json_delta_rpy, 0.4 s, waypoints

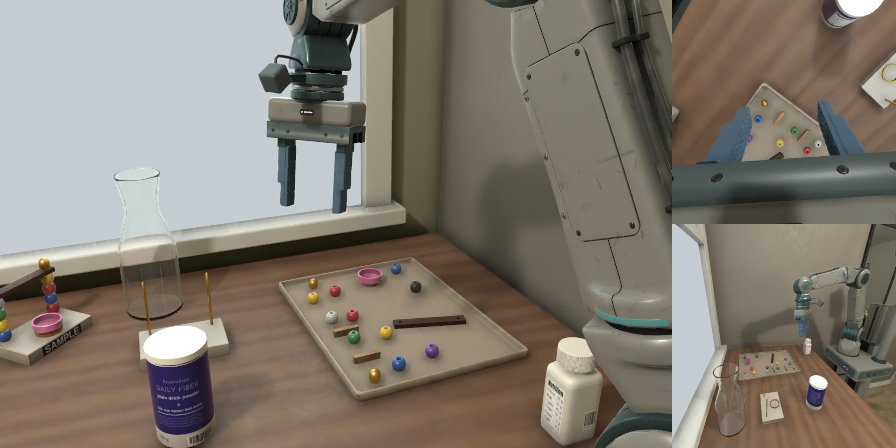R 521 132 289, -12 11 -99, 71 70 0, 62. Base. Camera -185 346 541, 88 -30 -36, -33 -94 -2

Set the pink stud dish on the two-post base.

{"arm": {"position": {"x": 73.0, "y": -47.3, "z": -30.2}, "rotation": {"roll": 3.6, "pitch": 3.2, "yaw": -24.9}}}
